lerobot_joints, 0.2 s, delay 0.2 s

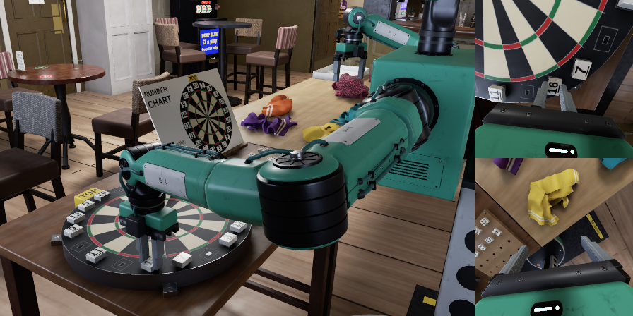R joints 103 91 -78 121 -76 112 -118, 393 -478 256, -1 0 -100, -48 -88 0, 110. L joints 64 90 -75 110 86 -79 -71, 451 546 37, 0 0 -100, -100 1 0, 25. Torso joints 575. Base. Camera -65 1085 545, 47 -80 -37, -86 -52 2
{"right_j1.pos": 103.4, "right_j2.pos": 90.8, "right_j3.pos": -77.7, "right_j4.pos": 121.4, "right_j5.pos": -76.2, "right_j6.pos": 111.5, "right_j7.pos": -118.2, "right_grip.pos": 100, "left_j1.pos": 64.3, "left_j2.pos": 90.3, "left_j3.pos": -74.7, "left_j4.pos": 109.7, "left_j5.pos": 86.2, "left_j6.pos": -79.3, "left_j7.pos": -70.8, "left_grip.pos": 23, "t1.pos": 575.2, "forward.pos": 0.0, "left.pos": 0.0, "turn_left.pos": 0.0}

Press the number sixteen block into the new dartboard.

{"right_j1.pos": 103.4, "right_j2.pos": 90.9, "right_j3.pos": -77.7, "right_j4.pos": 121.4, "right_j5.pos": -76.2, "right_j6.pos": 111.5, "right_j7.pos": -118.2, "right_grip.pos": 100, "left_j1.pos": 64.2, "left_j2.pos": 90.2, "left_j3.pos": -74.7, "left_j4.pos": 109.7, "left_j5.pos": 86.2, "left_j6.pos": -79.4, "left_j7.pos": -70.8, "left_grip.pos": 42, "t1.pos": 575.5, "forward.pos": 0.1, "left.pos": 0.1, "turn_left.pos": 0.0}
